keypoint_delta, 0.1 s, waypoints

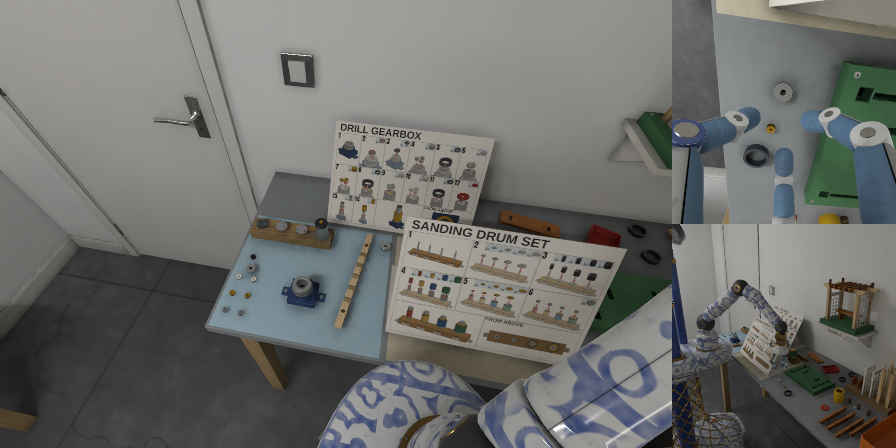R 636 674 216, 1 100 0, 55 0 83, 39, tips 0 -32 146, 22 13 146, -23 13 146. Base. Camera 780, 0 78 63, 100 0 0

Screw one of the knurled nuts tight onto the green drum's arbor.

R497520499506500510492500489t500505499i497498498m504497499 B500500500
